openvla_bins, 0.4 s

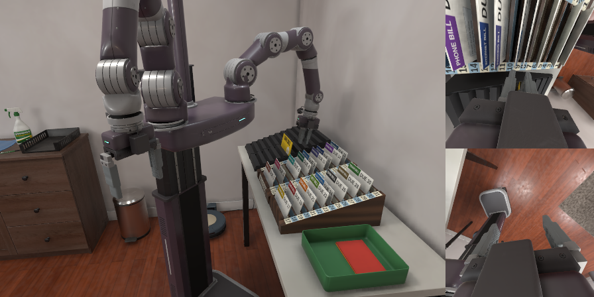R -186 73 594, 5 93 37, -64 31 -70, 94. L 398 -37 1338, -13 93 34, -99 -10 -11, 20. Base. Camera 671, -5 -93 -37

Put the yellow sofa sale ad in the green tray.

128 128 128 128 128 128 255 116 102 202 128 128 128 54 128 128 128
